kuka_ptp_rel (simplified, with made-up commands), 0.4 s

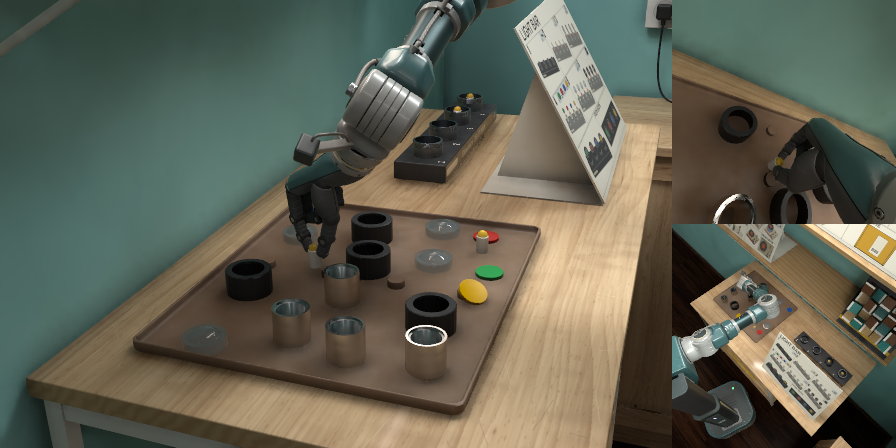R joints 66 82 -90 91 50 -81 118, 415 -583 45, 0 -1 -100, -13 -99 1, 2, tips 15 34 124, 16 59 126, 6 44 66, -9 41 58, -21 40 52. Torso joints 777. Base. Camera 1167 64 494, -71 -58 -39, -62 78 -3

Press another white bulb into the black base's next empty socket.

PTP_REL {A1 1.15, A2 9.18, A3 3.30, A4 7.18, A5 4.51, A6 -8.40, A7 4.72}
GRIP(0.0)
SET_middle({middle_x 0.1, middle_y 0.1, middle_z -1.8})
SET_ring({ring_x -0.7, ring_y 1.5, ring_z -2.4})
SET_little({little_x -0.4, little_y 1.0, little_z -0.5})
